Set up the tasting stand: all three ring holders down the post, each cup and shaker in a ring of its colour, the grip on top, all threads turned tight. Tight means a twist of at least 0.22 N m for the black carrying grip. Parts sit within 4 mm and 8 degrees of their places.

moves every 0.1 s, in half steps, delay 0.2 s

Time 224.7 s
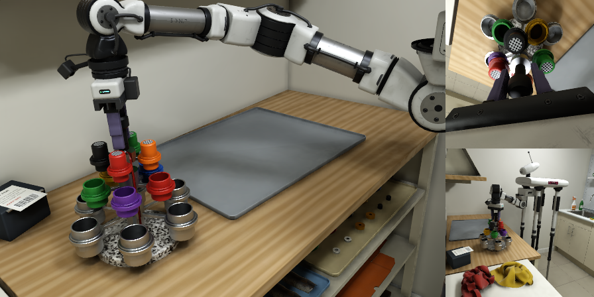C525 R448580432500600500488500599041e526539476

R500500500499384502500
R500500500499384502500
R500500500499386502500
R500500500499386502500
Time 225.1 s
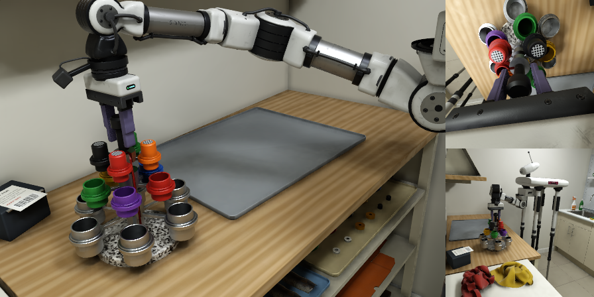C525 R448580432500600500419500559041e525541476

R502500501500386500500
R502500501500386500500
R500500500499384502500
R499500502499384502500
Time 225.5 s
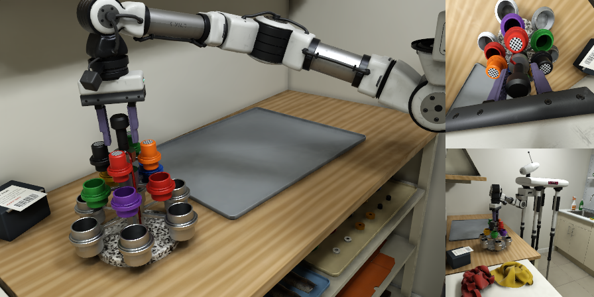C525 R449580432500600500402500480041e524543477

R500500500499386502500
R500500500500386500500
R500500500500386500500
R498500499499384502500
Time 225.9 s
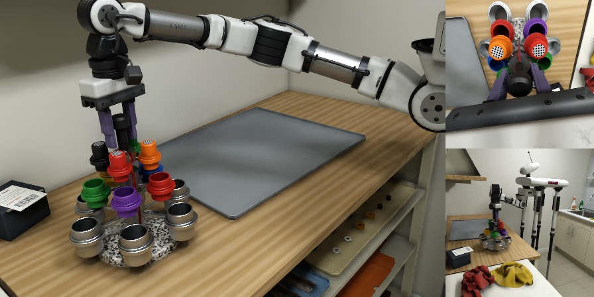C525 R448580432500600499449499414041e524545477

R500502500499392502500
R500502500500432500500
R500500500500474500500
hold
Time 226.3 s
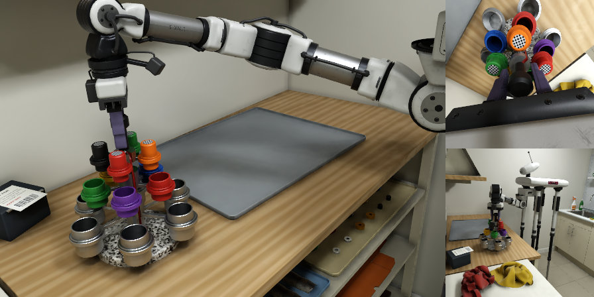C525 R448580432500600499527499404041e523546477

R500500500502500501494
R500500500
R500500500500500500500
hold
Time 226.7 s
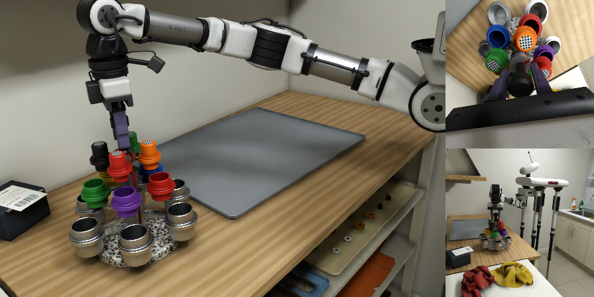C525 R448580432500600500538500408041e523546477

R499500502500500500494
hold
hold
hold
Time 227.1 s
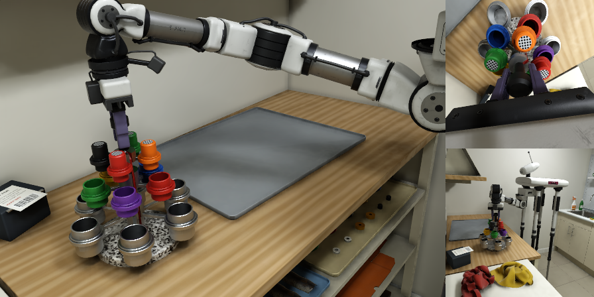C525 R449580432500600500539500408033e523546477

R500500503500546500494
R500500503500594500500
R499500502501614498500
R499500502501616498500
R499500502501616498500
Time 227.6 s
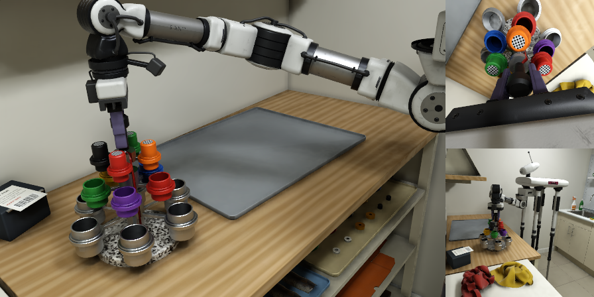C525 R448580432500600500508500400033e524545477

R500500500501616498500
R500500500501616498500
R500500500500616497500
R498500499500614497500
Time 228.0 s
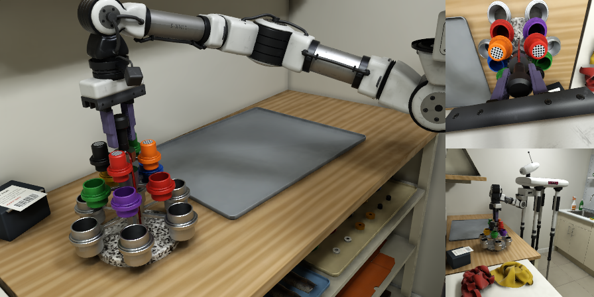C525 R448580432499600500432499427033e524544477

R498500499500614497500
R498500499500614497500
R498500499500616497500
R497500498500616497500
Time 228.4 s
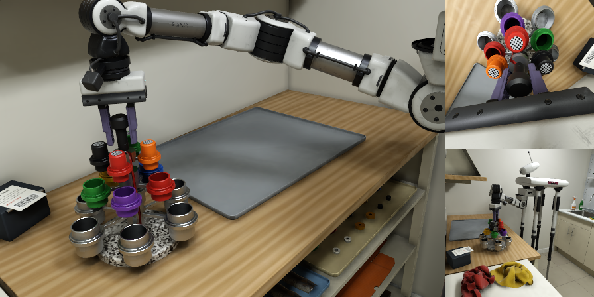C525 R449580432499600500400499490033e525542478

R497500498500616497500
R497500498498614496500
R497500498498614496500
R497500498498616499500
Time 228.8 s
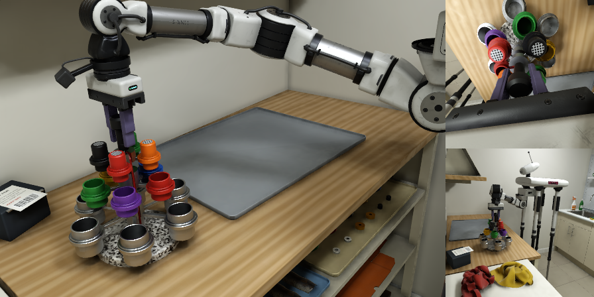C525 R449580432499600501426499567033e526539477

R497500498498616499500
R496500499498616499500
R494500501498616499500e499496494
R494500501498616499500
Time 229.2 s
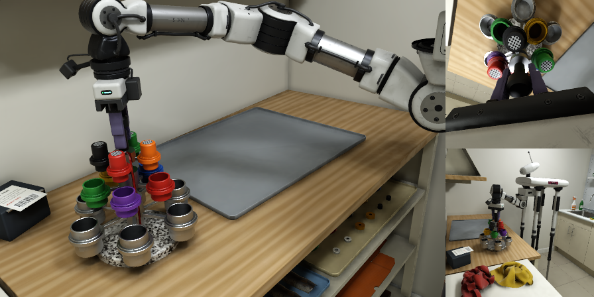C525 R449581432499600501510499600033e526537476

R494500501498614499500
R494500501498614499500
R496500502498616499500
R496500502498616499500
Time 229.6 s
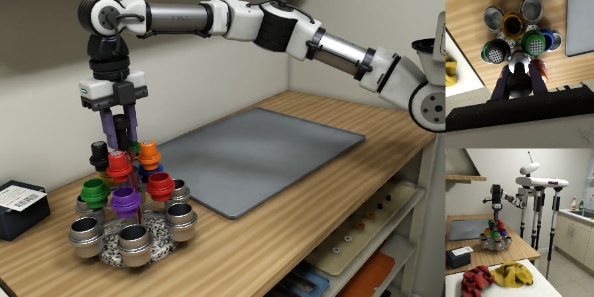C525 R449581432500600501580500560033e527535476

R496500502498616499500
R496500502498616499500
R499500502498608499510
R499500502498568499508
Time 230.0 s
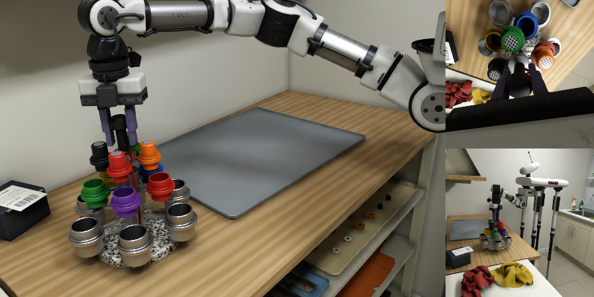C525 R449581432500600500598500482033e528532475

R499500502498526499500
hold
R500500500498492499500
R501498498500454500500
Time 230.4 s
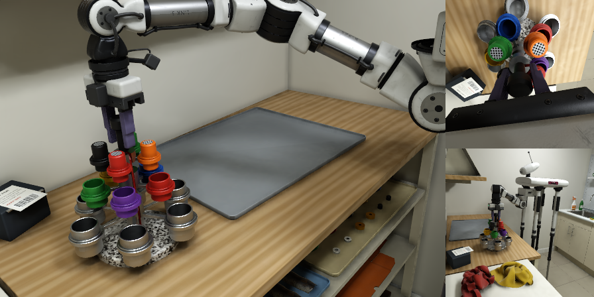C525 R448581432499600500576501436043e529530474

R501498498500412500500
R500498500500390500500
R499500502499386502500
R499500502499386502500
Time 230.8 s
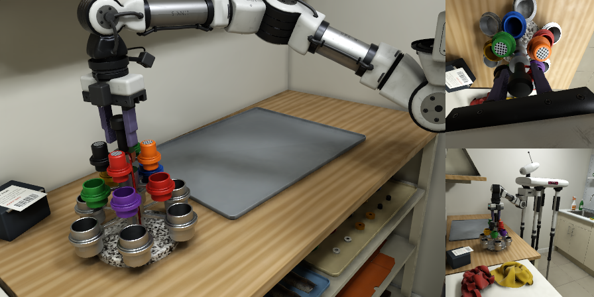C525 R449580432500600500593500462041e528531474

R500500500499384502500
R500500500500384500500
R502502501500386500500
R500500500499386502500
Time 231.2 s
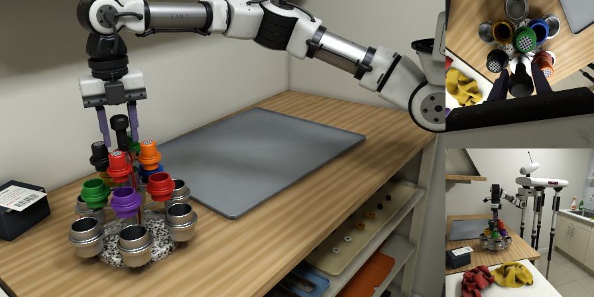C525 R448580432500600500594500533041e527535475

R499500502499386502500
R500500500499386502500
R500500500499384502500
R500500500499384502500
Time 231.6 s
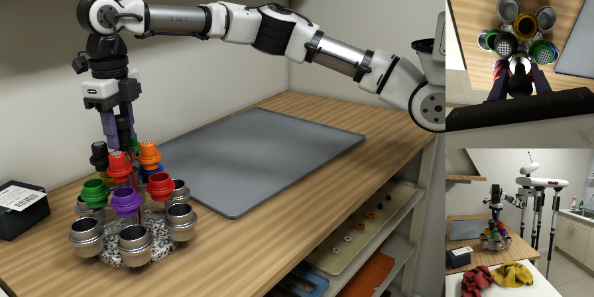C525 R448580432500600500530500596041e526538476

R499500502499386502500
R500500500500386503500
R500500500502386501500
R500500500500386500500
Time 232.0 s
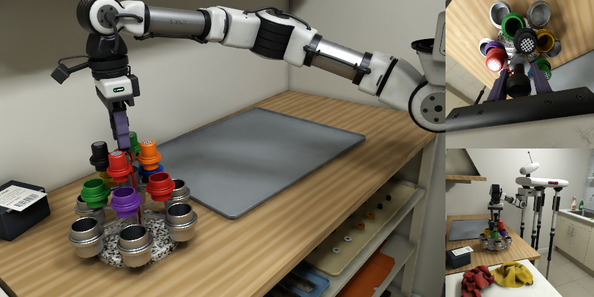C525 R448580432500600499449501586041e525540476

R500500500498384499500
R500502500499384502500
R500500500499386502500
R500500500499386502500
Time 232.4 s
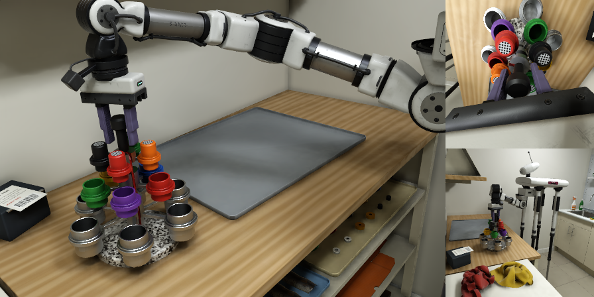C525 R448580432500600500402500521041e524542476

R500500500500386500500
R500500500500384500500
R500500500499384502500
R500500500499386502500
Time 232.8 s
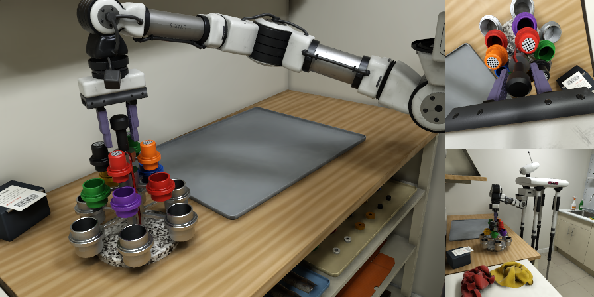C525 R448580432500600500418500442041e524544477

R500500500500386500500
R500500500500386500500
R500500500499392502500
R500500500499430502500
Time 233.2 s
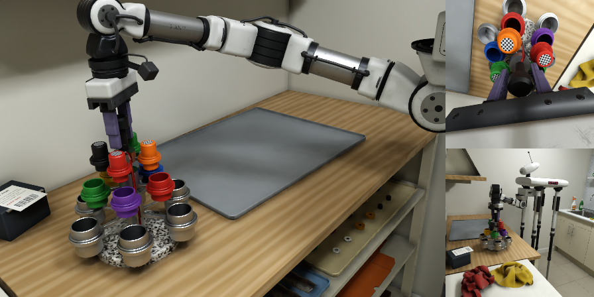C525 R448580432500600500487500401041e524545477

hold
R500500500
R500500500500500500494
hold
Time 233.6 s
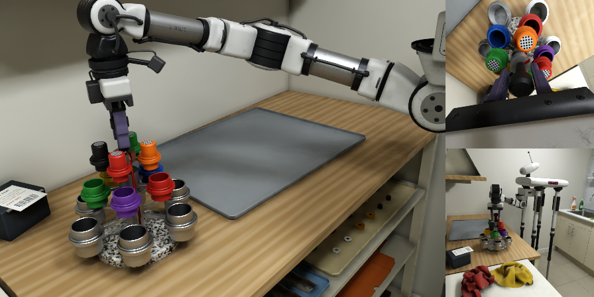C525 R448580432500600499538500408041e523546477

hold
R500500503503502500494
hold
R499500504500500500500
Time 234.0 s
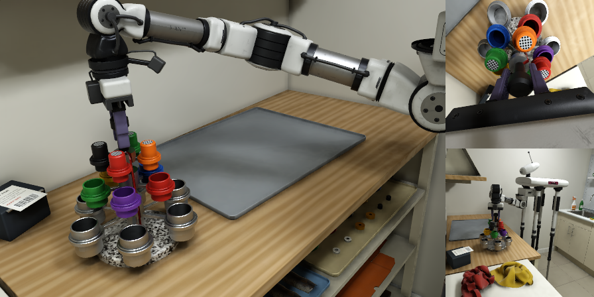C525 R449580432500600499539500408035e523546477

hold
R499500504500500500494
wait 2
R499500504500548500500
R499500504501594498500
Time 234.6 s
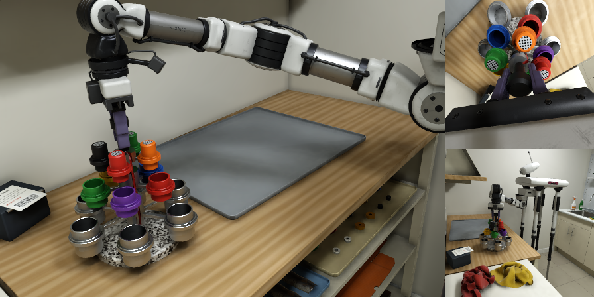C525 R449580432500600500539500408033e523546477

R499500504501614498500
R500500503501616498500
R500500503501616498500
R499500502501616498500
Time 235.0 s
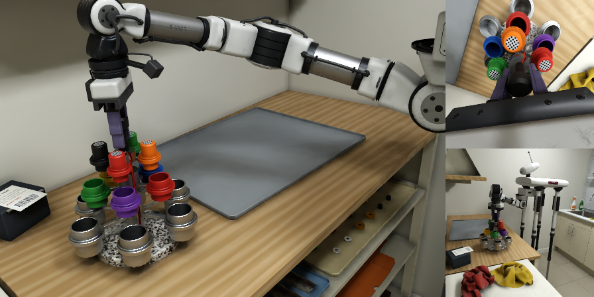C525 R449580432500600500488500401033e524545477

R499500502500616497500
R499500502500616497500
R499500502500616497500
R499500502500616497500
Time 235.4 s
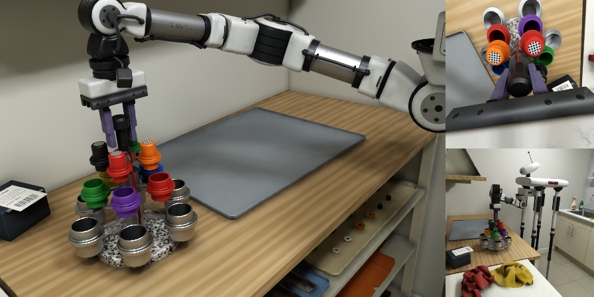C525 R449580432499600500425499434033e524544477

R497500500500616497500
R497500500500616497500
R497500500500616497500
R497500500500616497500
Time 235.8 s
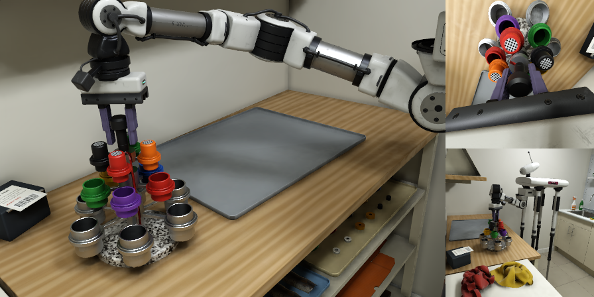C525 R449580432499600500402499521033e525541477

R497500500500616497500
R497500500498616496500
R497500500498616496500e498500496
R496500499498616499500
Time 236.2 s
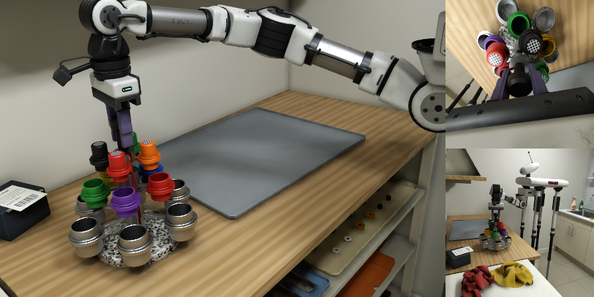C525 R449580432499600501449499586033e526539477

R496500499498616499500
R497500500498616499500
R496500502498616499500
R496500502498616499500
